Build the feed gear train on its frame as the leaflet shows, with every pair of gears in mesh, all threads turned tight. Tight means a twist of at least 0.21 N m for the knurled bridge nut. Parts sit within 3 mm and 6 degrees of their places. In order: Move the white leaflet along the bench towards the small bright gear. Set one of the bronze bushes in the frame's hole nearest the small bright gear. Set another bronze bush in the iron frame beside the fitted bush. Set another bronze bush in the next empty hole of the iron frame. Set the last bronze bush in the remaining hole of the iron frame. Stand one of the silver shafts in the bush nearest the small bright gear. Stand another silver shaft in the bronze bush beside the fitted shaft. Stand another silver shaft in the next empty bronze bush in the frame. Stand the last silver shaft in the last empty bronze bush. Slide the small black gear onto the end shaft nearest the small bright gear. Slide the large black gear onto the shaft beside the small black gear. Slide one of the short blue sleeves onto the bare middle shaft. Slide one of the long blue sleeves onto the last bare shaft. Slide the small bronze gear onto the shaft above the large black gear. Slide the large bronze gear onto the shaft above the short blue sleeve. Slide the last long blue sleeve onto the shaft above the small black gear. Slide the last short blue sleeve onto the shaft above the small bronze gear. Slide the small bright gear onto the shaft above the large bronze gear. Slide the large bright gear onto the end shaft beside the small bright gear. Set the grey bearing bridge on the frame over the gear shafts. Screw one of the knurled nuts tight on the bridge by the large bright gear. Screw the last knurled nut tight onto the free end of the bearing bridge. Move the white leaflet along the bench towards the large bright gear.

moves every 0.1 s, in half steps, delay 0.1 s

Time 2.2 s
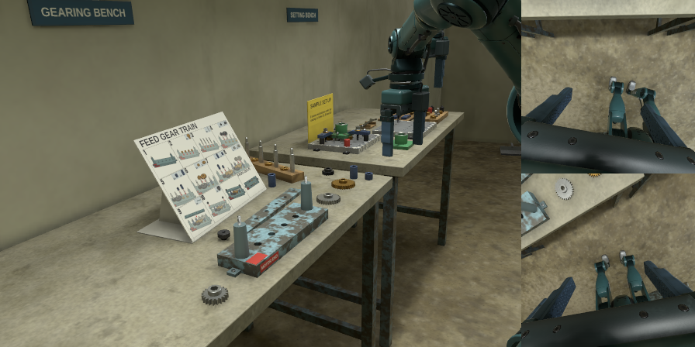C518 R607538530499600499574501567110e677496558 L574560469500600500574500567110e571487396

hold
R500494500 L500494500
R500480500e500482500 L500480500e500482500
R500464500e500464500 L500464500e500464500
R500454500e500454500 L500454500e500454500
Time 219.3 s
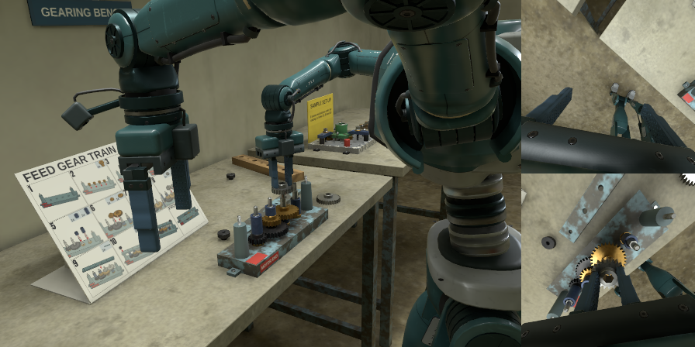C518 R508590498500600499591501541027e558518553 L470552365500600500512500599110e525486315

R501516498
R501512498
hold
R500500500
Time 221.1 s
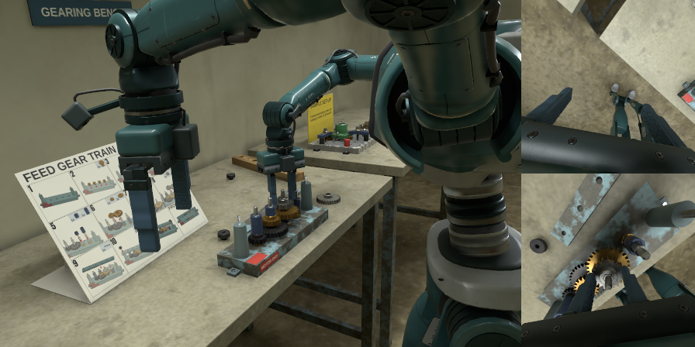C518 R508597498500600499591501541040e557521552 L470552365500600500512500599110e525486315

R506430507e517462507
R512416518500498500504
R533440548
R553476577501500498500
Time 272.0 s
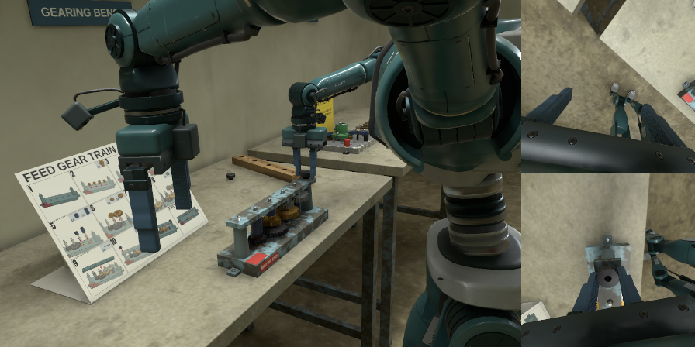C518 R525590523499600500581500441031e589522562 L470552365500600500512500599110e525486315

R500500500500614500500
R500500500500612500500
R500500500500612500500e499496502
R500500500500614500500
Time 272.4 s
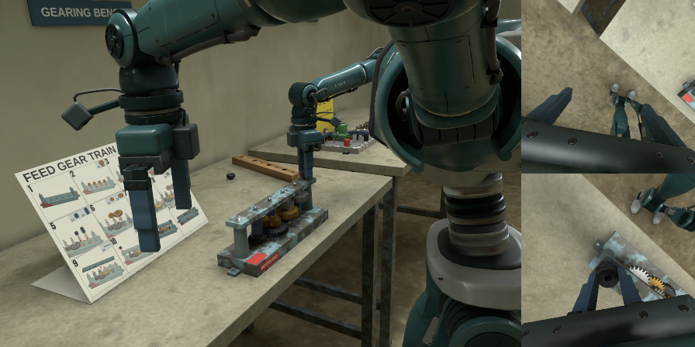C518 R525590523499600500511500401031e589523562 L470552365500600500512500599110e525486315

R500500500500614500500
R500500500500612500500
R500500500500614500500
R500500500500614500500
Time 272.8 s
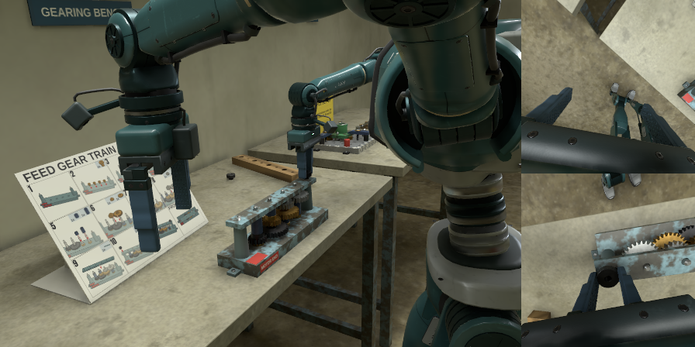C518 R525590523499600500426500433031e589523562 L470551365500600500512500599110e525486315

R500500500500614500500e499494502
R500500500500612500500
R500500500500612500500
R500500500500614500500
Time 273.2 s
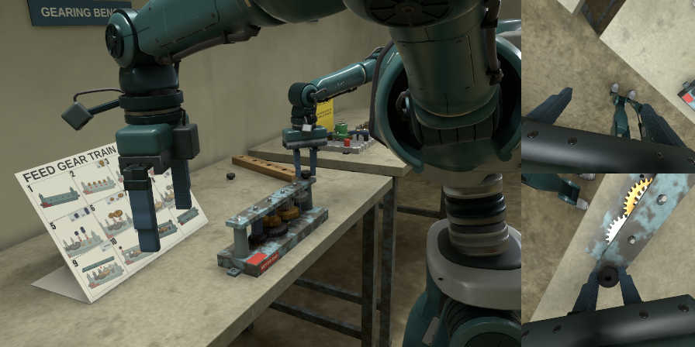C518 R525590523500600500400500509031e589523562 L470552365500600500512500599110e525486315

R500500500500614500500
R500500500500590500500
R500500500500544500500
hold
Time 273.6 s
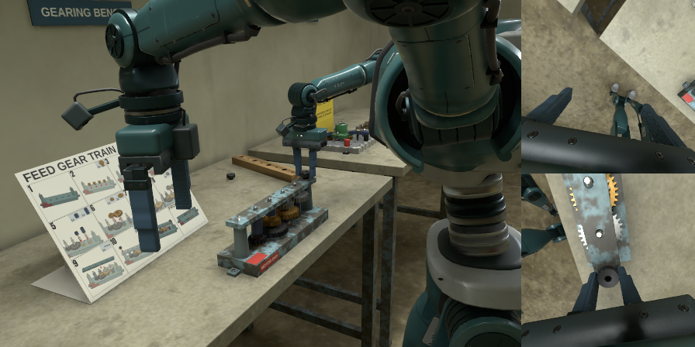C518 R525590523500600500418500557031e589524562 L470551365500600500512500599110e525486315

hold
R500500500500500500510
R500500500500500500508
hold
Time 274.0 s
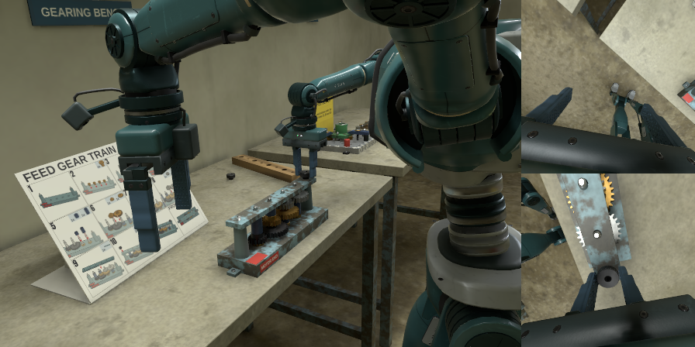C518 R525590523500600500418500557039e589524562 L470552365500600500512500599110e525486315

hold
R500500500500492500500
R500500500500454500500
R500500500500412500500e499492502
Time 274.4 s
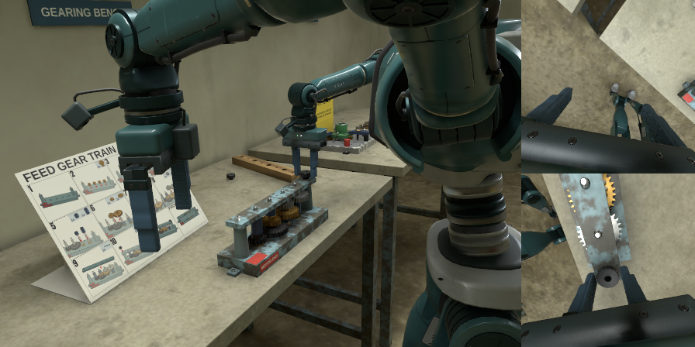C518 R525590523500600500407500537039e589524562 L470552365500600500512500599110e525486315

R500500500500392500500
R498500499500388500500
R500500500498388499500
R500500500498388499500
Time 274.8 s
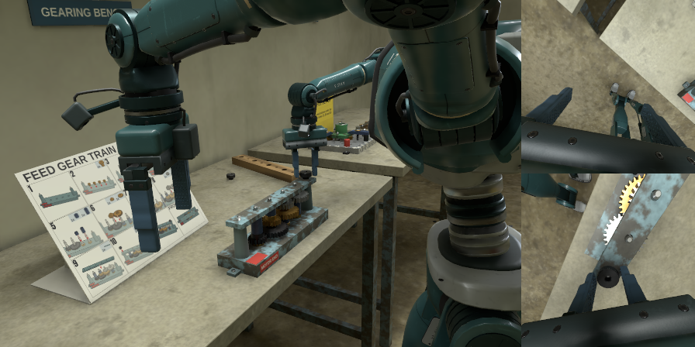C518 R525590523500600500406500467039e589523562 L470551365500600500512500599110e525486315

R500500500500388500500
R500500500500388500500e499492502
R500500500500388500500
R500500500499388502500
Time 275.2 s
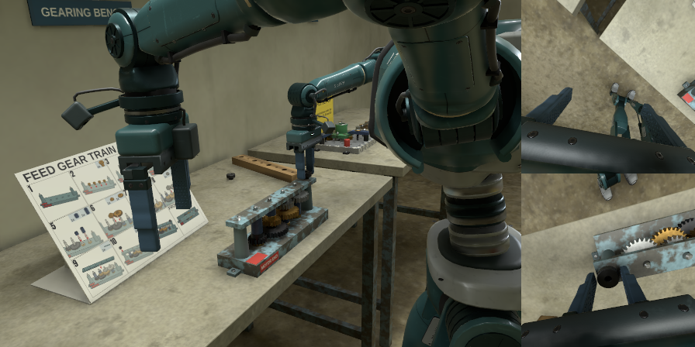C518 R525590523500600500461500408039e589522562 L470551365500600500512500599110e525486315

R500500500500388500500
R500500500500388500500
R500500500500388500500
R500500500498388499500e499492502
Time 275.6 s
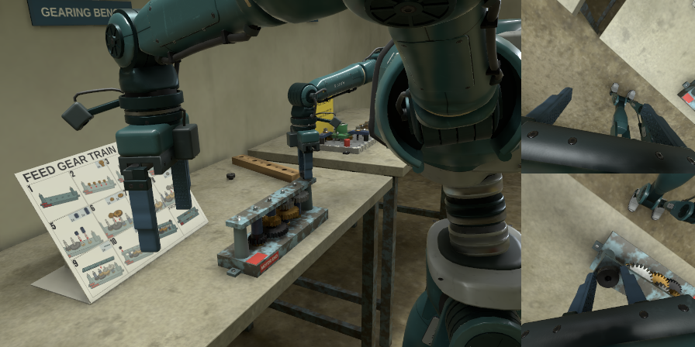C518 R525590523500600500541500409039e589523562 L470552365500600500512500599110e525486315

R500500500498388499500
R500500500500388500500
R500500500500388500500
R500500500500388500500
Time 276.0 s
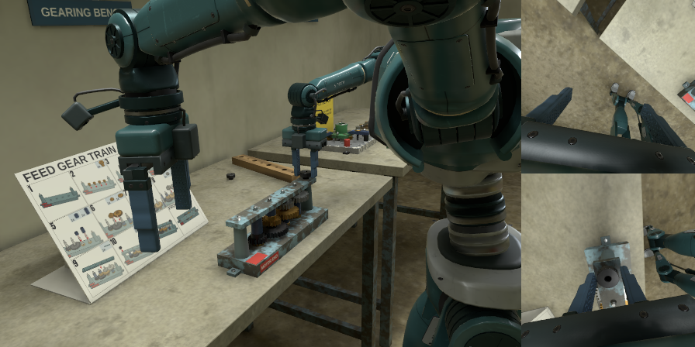C518 R525590523500600500595500469039e589522562 L470552365500600500512500599110e525486315

R500500500500388500500
R500500500500396500500e499494502
R500500500500434500500
hold
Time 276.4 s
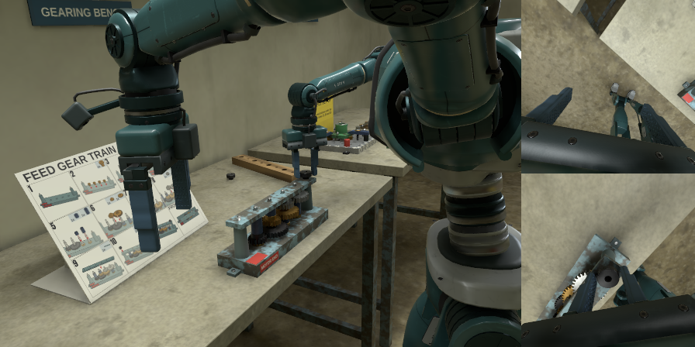C518 R525590523500600500593500536039e589522562 L470551365500600500512500599110e525486315

R500500500500496500500
R500500500500500500461
hold
hold
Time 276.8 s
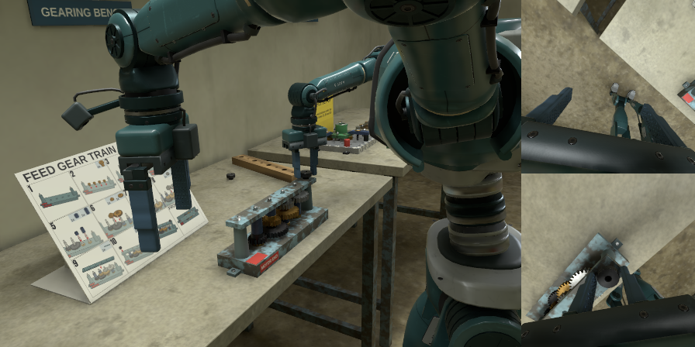C518 R525590523500600500592500538031e589522562 L470552365500600500512500599110e525486315

hold
R500500500500508500500
R500500500500546500500
R500500500500586500500
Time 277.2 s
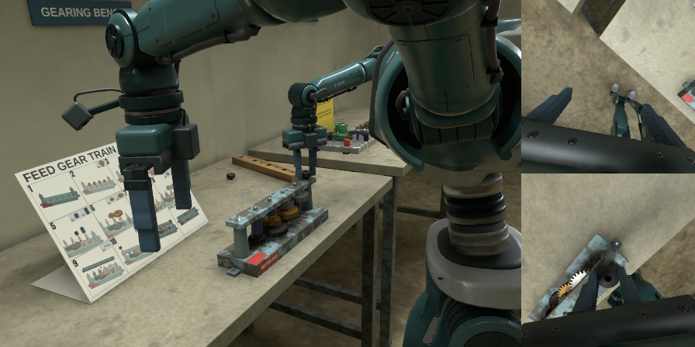C518 R525590523500600500597500525031e589522562 L470552365500600500512500599110e525486315

R500500500500604500500
R500500500500610500500
R500500500500610500500e497496501
R500500500500610500500
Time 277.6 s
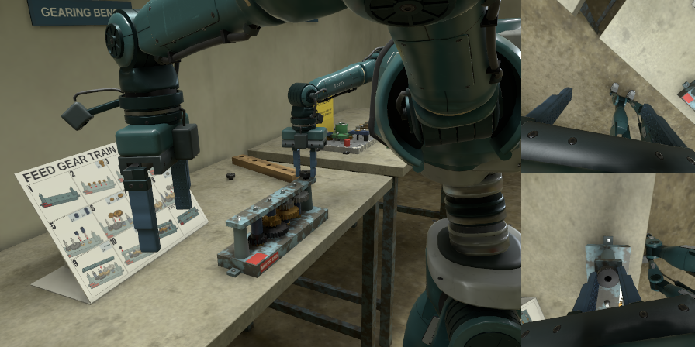C518 R525590523500600500586500449031e589522562 L470552365500600500512500599110e525486315

R500500500500610500500
R500500500500610500500
R500500500500610500500
R500500500500612500500
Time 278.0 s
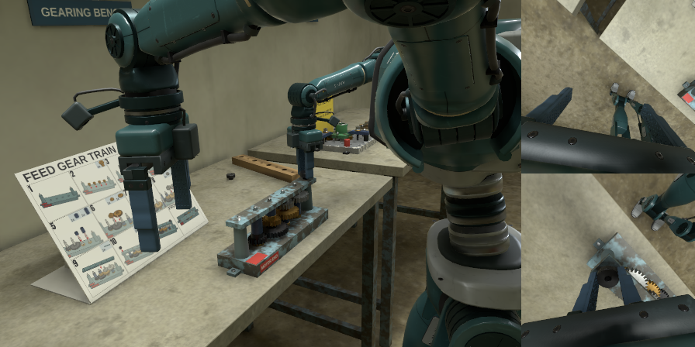C518 R525590523500600499521499402031e589523562 L470551365500600500512500599110e525486315

R500500500500610500500e498498499
R500500500502606501500
R500500500500582500500
R500500500501556498500
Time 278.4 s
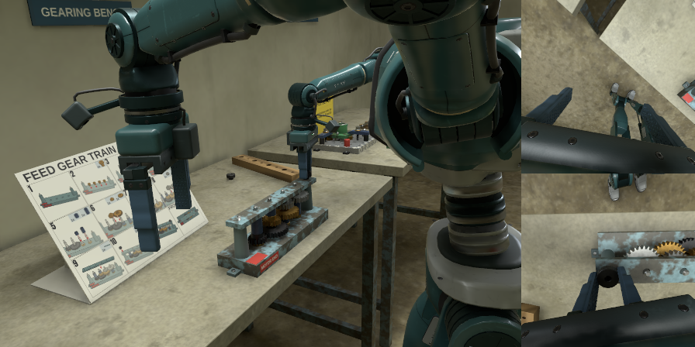C518 R525590523500600499447499415031e589523562 L470552365500600500512500599110e525486315

R500500500501542498500
R500500500500540500500
R500500500500542500500
R500500500500540500500
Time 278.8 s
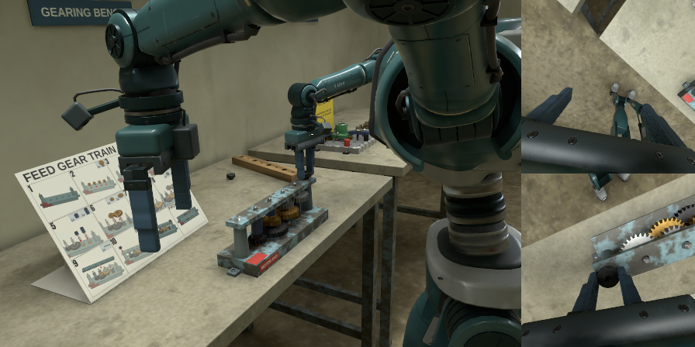C518 R525590523500600499425499434031e589523562 L470552365500600500512500599110e525486315

R500500500500530500500
R500500500500492500500
hold
hold
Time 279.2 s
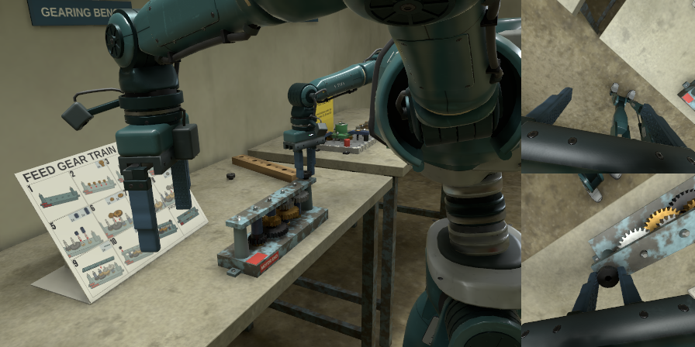C518 R525590523500600499424499435031e589524562 L470552365500600500512500599110e525486315

R500500500500496500500
hold
R500500500500504500500
R500500500500524500500
R500500500500546500500
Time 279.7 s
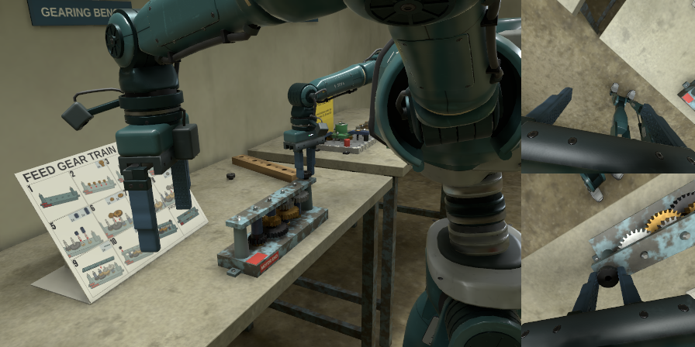C518 R525590523500600499420499439031e589524562 L470552365500600500512500599110e525486315

R500500500500556500500
R500500500500556500500
R500500500500556500500
R500500500500556500500
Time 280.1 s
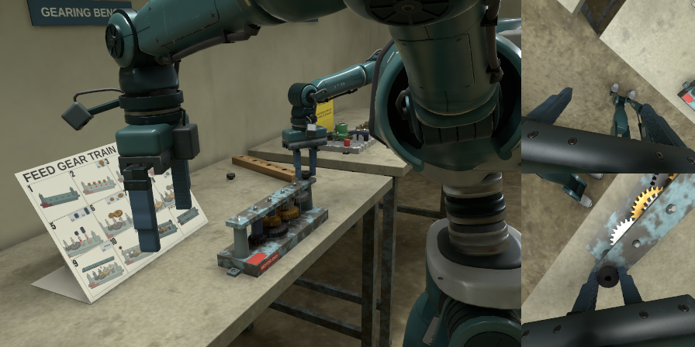C518 R525590523500600499403499475031e590524562 L470552365500600500512500599110e525486315

R500500500501554498500
R500500500501550498500
R500500500500530500500
hold
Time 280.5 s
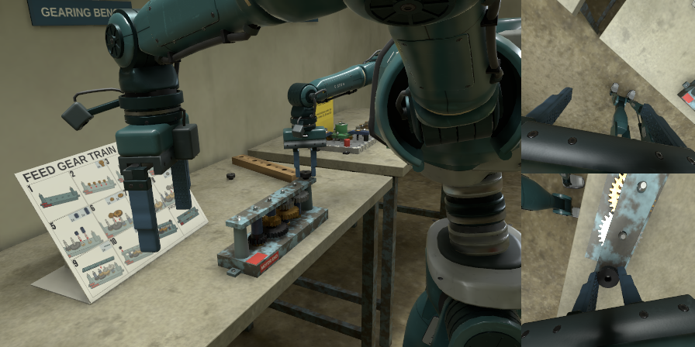C518 R525590523500600499400500507031e590525562 L470552365500600500512500599110e525486315

R500500500500502500500
hold
R500500500500504500500
R500500500500514500500e497490501
R500500500500526500500
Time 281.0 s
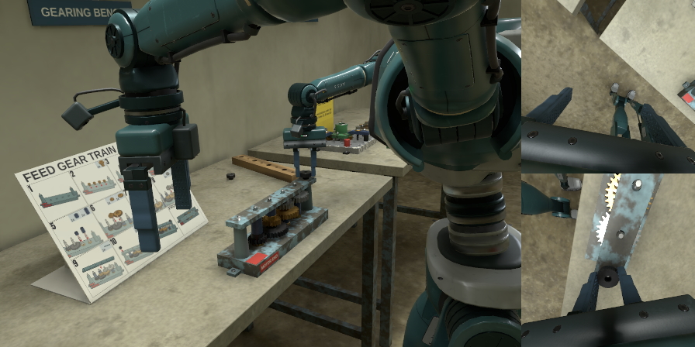C518 R525590523500600499401500511031e589524562 L470552365500600500512500599110e525486315

R500500500500530500500
R500500500500494500500 L500500500
hold
hold
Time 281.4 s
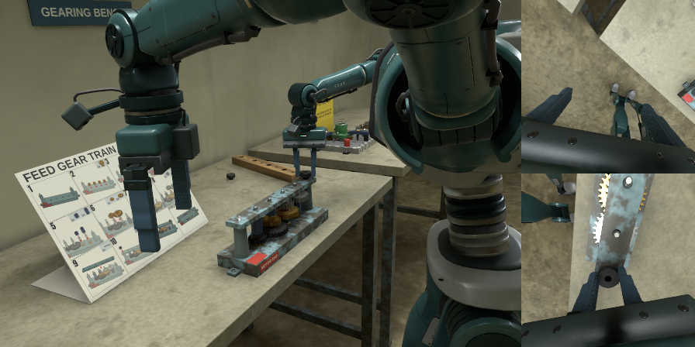C518 R525590523500600499401500514031e589524562 L470552365500600500512500599110e525486315

hold
R500500500
R500500500500498500513
hold
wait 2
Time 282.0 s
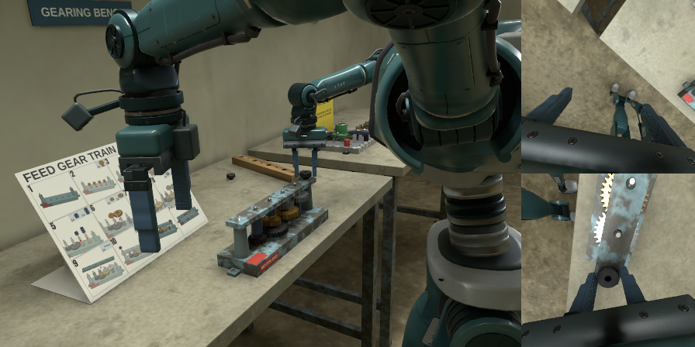C518 R525590523500600499401500514044e589524562 L470552365500600500512500599110e525486315

R500500500500490500500
R500500500500452500500
R500500500500416500500
R500500500500400500500
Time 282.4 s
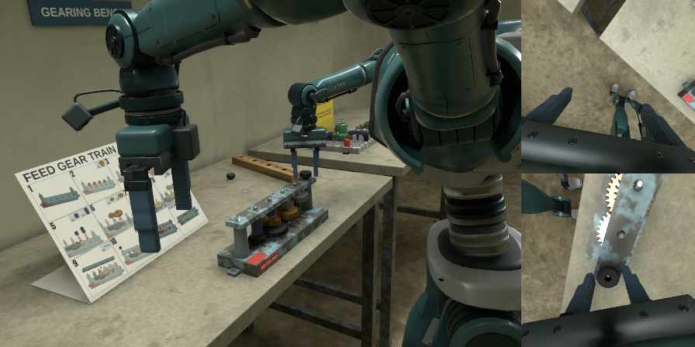C518 R525590523500600499400500490044e589524562 L470552365500600500512500599110e525486315

R500500500500396500500
R500500500500396500500e499492502
R500500500499396502500
R500500500499396502500
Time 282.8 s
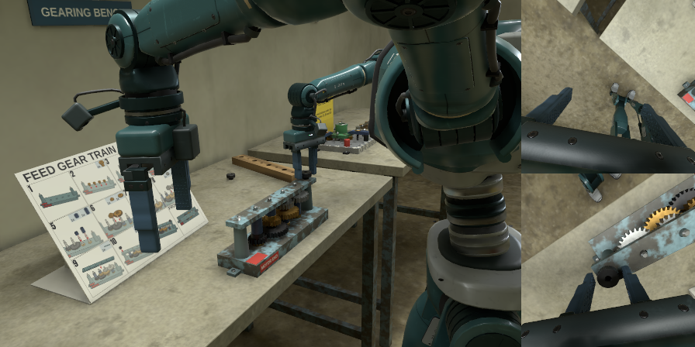C518 R525590523500600500435500424044e589523562 L470552365500600500512500599110e525486315

R500500500500396500500
R500500500500396500500
R500500500500398500500
R500500500500398500500e499492502
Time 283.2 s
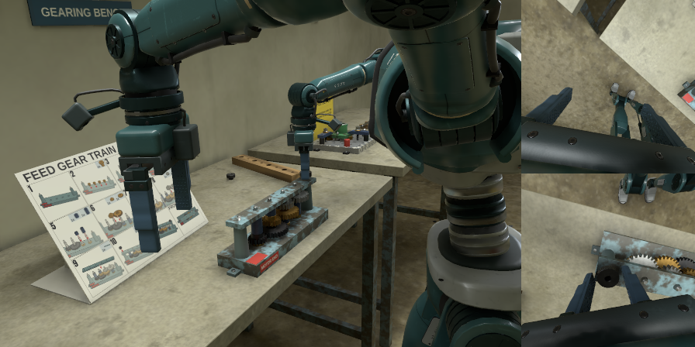C518 R525590523500600499506499400044e589524562 L470552365500600500512500599110e525486315

R500500500500396500500
R500500500500396500500
R500502500498396499500
R500500500498396499500
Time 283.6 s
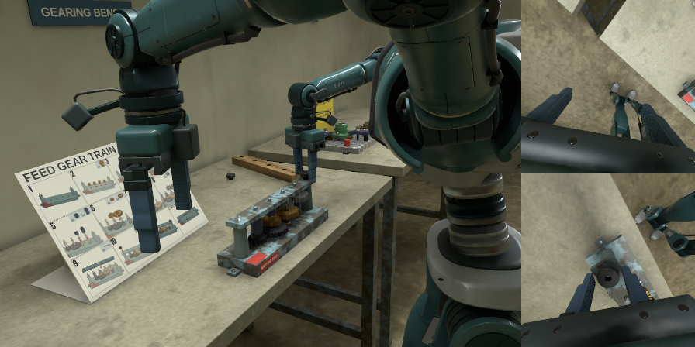C518 R525590523500600500573500432044e589523562 L470552365500600500512500599110e525486315

R500500500499396502500
R500500500499396502500
R500496500500406500500e499494502
R500478500500444500500
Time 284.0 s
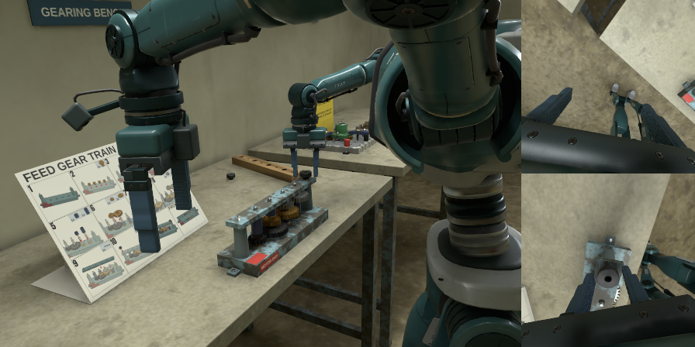C518 R525590523500600499600500501044e589523562 L470552365500600500512500599110e525486315

R503458503500480500500
R516448519
R530452538500504500504
R548482562500508500500
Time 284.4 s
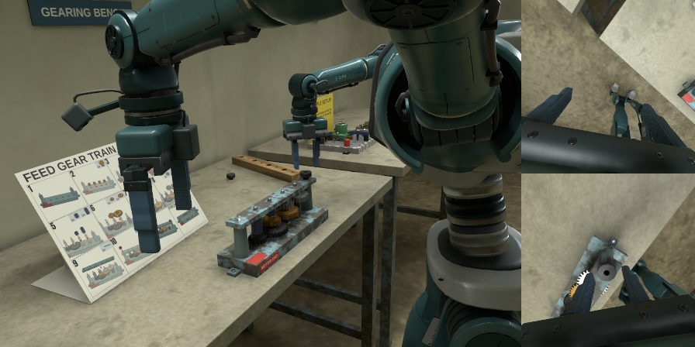C518 R527581526500600499598500518044e596521562 L470552365500600500512500599110e525486315

R562510581500510500500
R570524589500510500500
R570526589501510498500
R568524588501508498500
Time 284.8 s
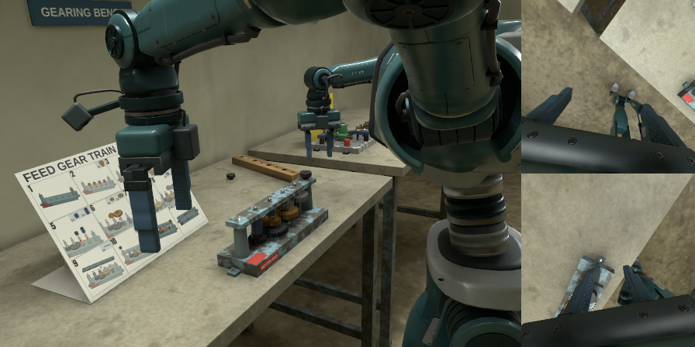C518 R540583543499600499599501511048e617522559 L470552365500600500512500599110e525486315

R568524588500508500500
R568524588500510500500e566508470
R568526588501510498500e552510471
R568524588501510498500e542504476
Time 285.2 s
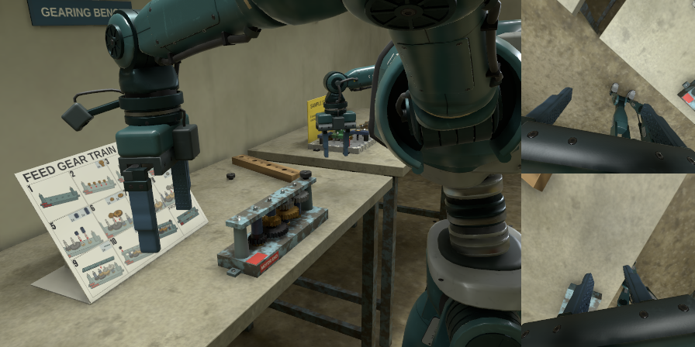C518 R555589562500600499600501504048e631524553 L470552365500600500512500599110e525487315

R568524588500508500500e534500479
R568526588502508501500e529504481
R568526588502510501500
R567524590500510500500
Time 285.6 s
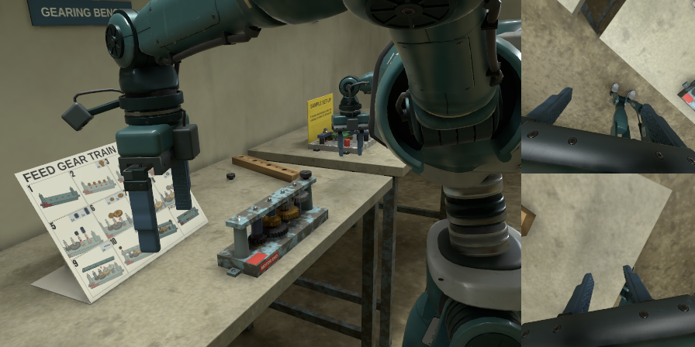C518 R570594582499600499600501497048e637524549 L470552365500600500512500599110e525486315

R568524588501508498500
R568524588501508498500
R564524586502510501500e486508507
R559522578502508501500
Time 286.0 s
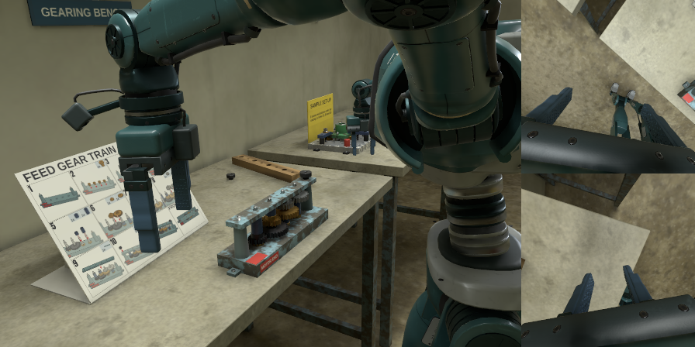C518 R584599601500600499600500491048e636524550 L470552365500600500512500599110e525486315

R550518568503506499500
R538514550501506498500
R524508531
R511504515
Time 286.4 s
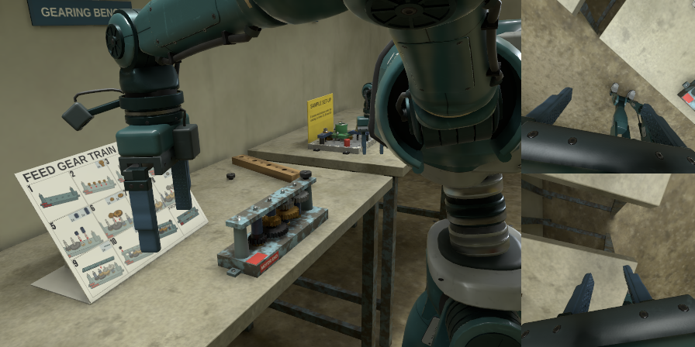C518 R594603614500600499599500486048e631524553 L470552365500600500512500599110e525486315

hold
hold
hold
B500499503
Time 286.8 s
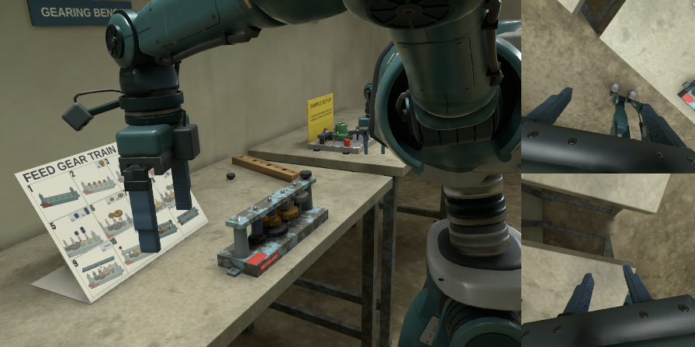C518 R595603615500600500599500486048e631524553 L470552365500600500512500599110e525486315

B499495510
R500500500 B498490520
B498484530
B497479539
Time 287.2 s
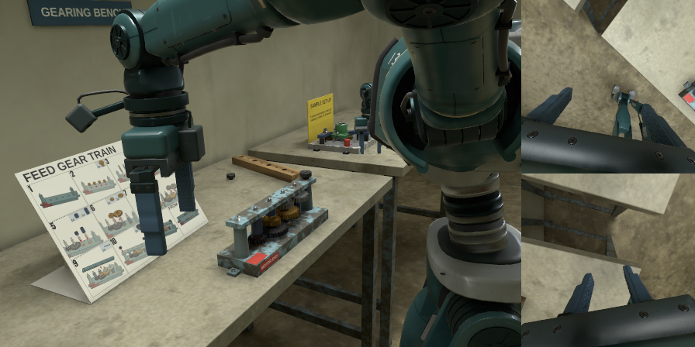C518 R588603618500600500599500490048e626524558 L474552363500600500508500600110e533486315

B497475548
B496472556
B496469562
B496466566
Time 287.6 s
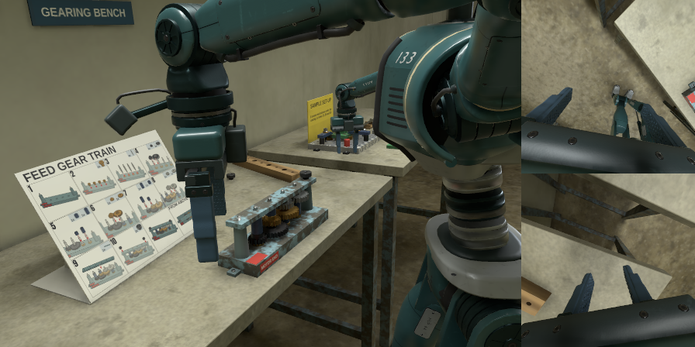C518 R560603627500600500600500507048e609524574 L491552356500600500491500600110e556486319

B496464570
B496462573
B496462573
B496463573
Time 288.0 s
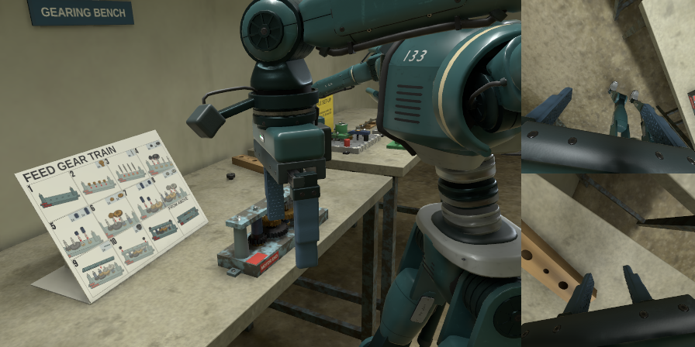C518 R529603631500600500597500526048e583524590 L512552352500600500472500596110e586486329

B497464570
B497466567
B496468562
B496472556
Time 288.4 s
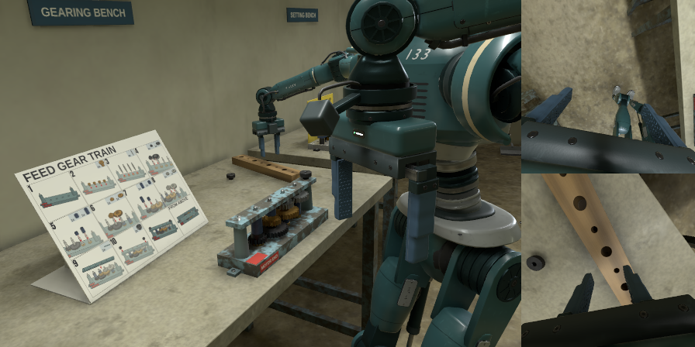C518 R493603628500600500589500545048e556524599 L534552352500600500453500588110e611486345

B497475548
B498479540
B498484531
B498489522
